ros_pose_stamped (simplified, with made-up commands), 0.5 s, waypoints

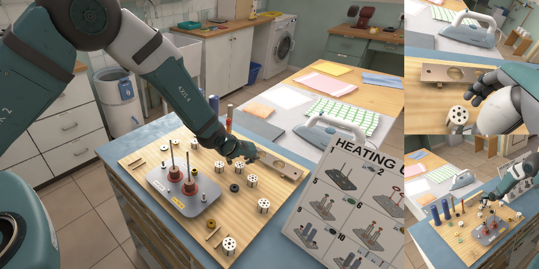R 667 -76 71, 19 28 -94, 83 -56 0, 42, tips 15 18 125, 24 75 126, 6 76 125. Base. Camera 204 -392 592, 55 58 -60, 72 -69 -2
pose: {position: {x: 0.6671, y: -0.0762, z: 0.0710}, orientation: {x: -0.871, y: -0.460, z: -0.153, w: 0.080}}
gripper: {position: 0.0421}
thumb: {thumb_x: 0.0146, thumb_y: 0.0181, thumb_z: 0.1245}
index: {index_x: 0.0243, index_y: 0.0750, index_z: 0.1258}
middle: {middle_x: 0.0063, middle_y: 0.0755, middle_z: 0.1251}
base: {forward: 0.0000, left: 0.0000, turn_left: 0.000}

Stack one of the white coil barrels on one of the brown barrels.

pose: {position: {x: 0.6776, y: -0.0749, z: 0.0346}, orientation: {x: -0.870, y: -0.461, z: -0.153, w: 0.080}}
gripper: {position: 0.0424}
thumb: {thumb_x: 0.0147, thumb_y: 0.0179, thumb_z: 0.1246}
middle: {middle_x: 0.0062, middle_y: 0.0756, middle_z: 0.1251}
